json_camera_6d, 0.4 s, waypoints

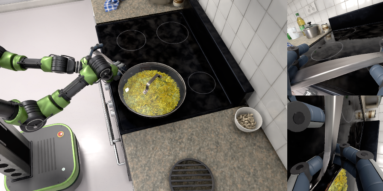R -106 -140 1215, 43 -35 83, 31 -81 -50, 0, tips 0 -8 145, 12 -2 143, -12 -2 143. L -191 -208 1230, 74 -53 42, 61 79 -7, 95, tips 0 57 145, 12 -54 147, -12 -57 146. Camera 1901, 1 -55 -84
{"right": {"position": [-0.106, -0.140, 1.215], "rotation": [-0.849, -0.468, 0.245, 0.305, -0.813, -0.495], "gripper": 0.000, "thumb": [0.000, -0.008, 0.145], "index": [0.012, -0.002, 0.143], "middle": [-0.012, -0.002, 0.143]}, "left": {"position": [-0.191, -0.208, 1.230], "rotation": [0.295, -0.305, -0.905, 0.606, 0.793, -0.070], "gripper": 0.095, "thumb": [0.000, 0.057, 0.145], "index": [0.012, -0.054, 0.147], "middle": [-0.012, -0.057, 0.146]}}

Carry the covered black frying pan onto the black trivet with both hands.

{"right": {"position": [-0.107, -0.171, 1.168], "rotation": [-0.855, -0.455, 0.247, 0.291, -0.817, -0.498], "gripper": 0.001, "thumb": [0.000, 0.018, 0.131], "index": [0.012, -0.014, 0.136], "middle": [-0.012, -0.013, 0.136]}, "left": {"position": [-0.191, -0.227, 1.200], "rotation": [0.287, -0.322, -0.902, 0.608, 0.789, -0.088], "gripper": 0.080, "thumb": [0.000, 0.050, 0.146], "index": [0.012, -0.050, 0.147], "middle": [-0.012, -0.051, 0.147]}}
